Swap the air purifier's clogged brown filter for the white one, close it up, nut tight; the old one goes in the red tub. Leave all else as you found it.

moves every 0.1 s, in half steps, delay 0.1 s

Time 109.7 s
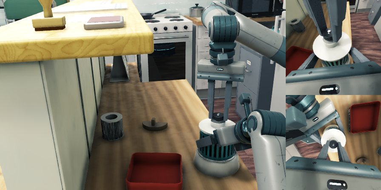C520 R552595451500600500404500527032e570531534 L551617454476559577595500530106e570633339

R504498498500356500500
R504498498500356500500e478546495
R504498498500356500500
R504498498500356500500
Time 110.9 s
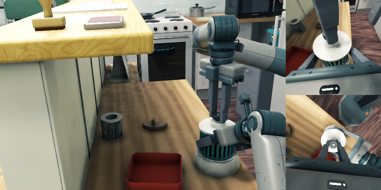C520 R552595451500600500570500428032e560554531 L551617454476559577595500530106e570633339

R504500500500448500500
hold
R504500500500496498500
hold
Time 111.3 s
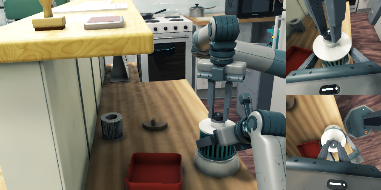C520 R552595451499600500589501455032e559556530 L551617454476559577595500530106e570633339

hold
R504498500500546498512e510472510
R504498500500592498500
R504498500500630500500
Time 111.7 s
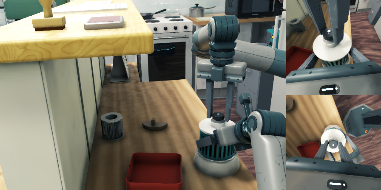C520 R552595451500600500578500437044e561552531 L551617454476559577595500530106e570633339

R504498500500640500500e517458511
R502498500500644500500
R500498500498644500500
R502498500498644500500e518460509
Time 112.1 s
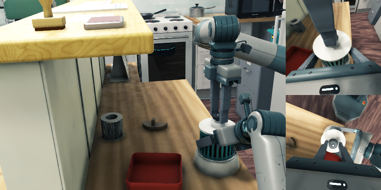C520 R553595451500600501517501401044e563546532 L551617454476559577595500530106e570633339

R502498500498644500500
R502498500500644500500
R502498500500642500500
R502498500500642500500e518460501
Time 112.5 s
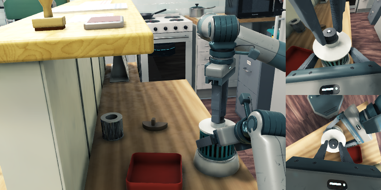C520 R553595451500600500438500422044e566540534 L551617454476559577595500530106e570633339

R502498500500642500500
R502498500500644500500e524452499
R502498500500644500500
R502498500500644502500
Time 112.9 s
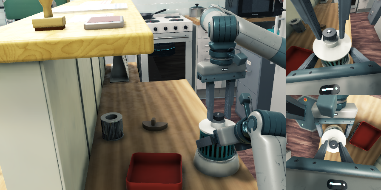C520 R552595451500600500400500504044e570530533 L551617454476559577595500530106e570633339

R502498500500644502500e524454495
R502498500500644502500
R502498500500642500500e528450491
R502498500500642500500
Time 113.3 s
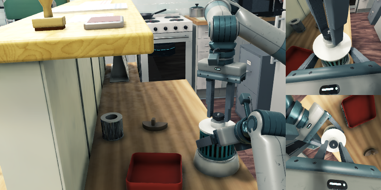C520 R553595451500600500436500577044e575522532 L551617454476559577595500530106e570633339

R502498500500642500500
R502498500500644502500
R502498500500644502500e533446478
R502498500500644502500
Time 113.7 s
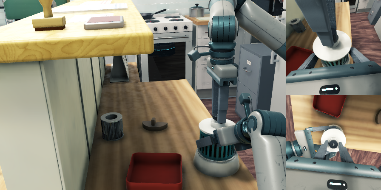C520 R553595451500600500504500600044e578516531 L551617454476559577595500530106e570633339

R502498500500644500500
R502498500500644500500e539444468
R502498500500642500500
R502496500500642500500
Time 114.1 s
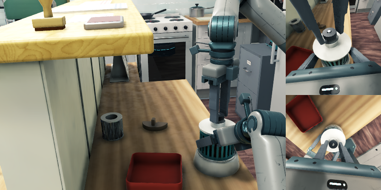C520 R553596451500600500577500564044e585506526 L551617454476559577595500530106e570633339

R502498500500634500500
R500498500500596500500
R500498500500546502484
R500498500500472500500
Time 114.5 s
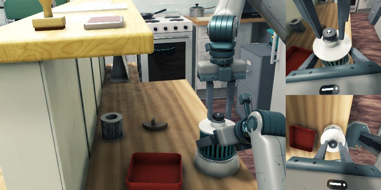C520 R552595451500600500600500497035e592496519 L551617454476559577595500530106e570633339

R504498500500414500500
R504498502500374500500
R504498502500360500493e456556538
R504498500500356500504
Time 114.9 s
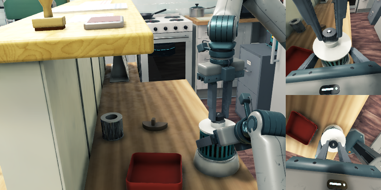C520 R552595451500600500585500553034e587503525 L551617454476559577595500530106e570633339

R504498500500356500500
R502498500500356500500
R502498500500356500500e461560524
R502498500500356500500
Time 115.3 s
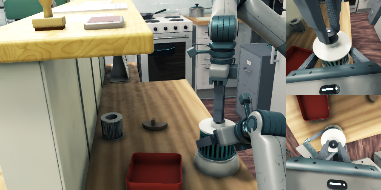C520 R552595451500600500527500596034e582510529 L551617454476559577595500530106e570633339

R502498500500356500500
R502498500500356500500e467556516
R502498498500358500500
R502498498500358500500
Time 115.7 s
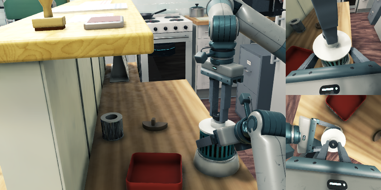C520 R552595451500600500438500578034e575522532 L551617454476559577595500530106e570633339

R502498498500358500500e470552507
R504498498500356500500
R504498498500356500500e474548503
R504498498500356498500
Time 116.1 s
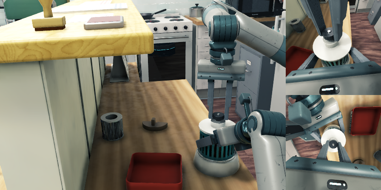C520 R552595451500600500401499517034e571528534 L551617454476559577595500530106e570633339

R504498498500356498500e476546499
R504498498500356500500
R504498498500356500500
R504498498500356500500e478548495
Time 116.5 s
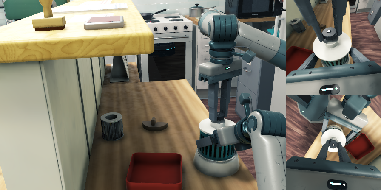C520 R552595451499600500421500438034e567536534 L551617454476559577595500530106e570633339

R506498498500356500500
R506498498500356500500
R506498498500356500500e482542491
R506498498502356500500
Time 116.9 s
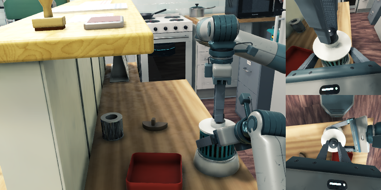C520 R552595451500600500504500400034e563546533 L551617454476559577595500530106e570633339

R506498500502356500500
R506498500500356500500e483542489
R506498500500364500500
R506494500502404500500e492518492
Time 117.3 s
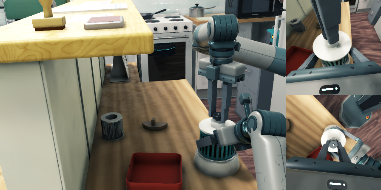C520 R552595451500600500576500435034e561552532 L551617454476559577595500530106e570633339

R504492500502448500500e500496498
Re504484500
hold
hold
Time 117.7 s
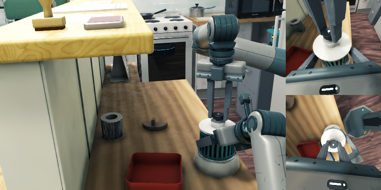C520 R552595451500600500589500455034e561552531 L551617454476559577595500530106e570633339

hold
R504492500500546500510e516456507
R504494500500592500500e523442511
R504496502500630500500
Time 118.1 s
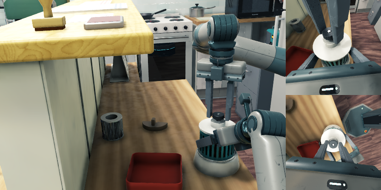C520 R552594451500600500578500437044e563546533 L551617454476559577595500530106e570633339

R502504502500640500500e518458505
R500504500500642500500
R502502500500644500500e518458503
R504500500500644500500
